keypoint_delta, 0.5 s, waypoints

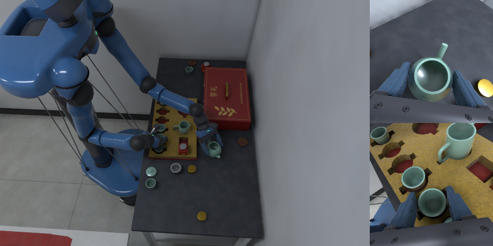R -142 1258 774, 37 71 60, 85 0 -53, 56. L 143 1244 694, 42 71 -57, -81 0 -59, 79. Base. Camera 1313, 0 82 57, 100 1 0

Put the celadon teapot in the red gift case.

R504481501500501499500500499 L449417624475499504475499466 B500500500
